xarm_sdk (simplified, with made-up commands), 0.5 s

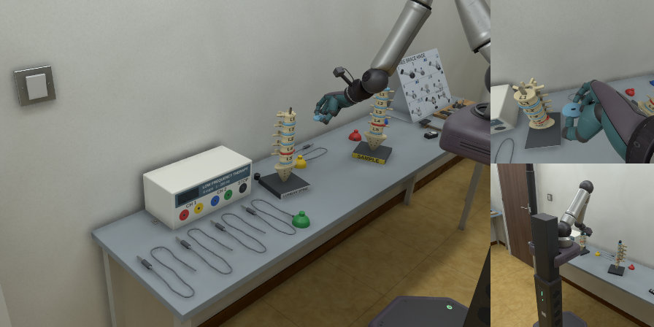R 541 167 240, 29 43 -85, 83 -56 0, 19, tips 17 23 106, 17 69 108, 7 44 67, -10 42 60, -21 41 54. Base. Camera -308 1357 817, 62 -63 -46, -70 -72 4
arm.set_servo_cartesian([540.8, 167.4, 240.2, 179.8, -31.6, 56.4])
arm.set_gripper_position(169)
arm.move_thumb(17.3, 22.6, 106.2)
arm.move_index(16.8, 69.5, 108.4)
arm.move_middle(6.5, 43.9, 66.9)
arm.move_ring(-10.1, 41.6, 59.7)
arm.move_little(-21.3, 40.9, 54.1)
base.move(0.0, 0.0, 0.0)

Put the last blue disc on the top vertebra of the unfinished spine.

arm.set_servo_cartesian([559.5, 218.2, 311.9, 180.4, -31.7, 50.7])
arm.set_gripper_position(145)
arm.move_thumb(16.4, 23.9, 105.8)
arm.move_index(17.0, 66.1, 107.5)
arm.move_middle(6.5, 43.9, 66.4)
arm.move_ring(-10.4, 41.4, 59.3)
arm.move_little(-21.2, 40.1, 54.0)
base.move(0.0, -0.1, 0.0)
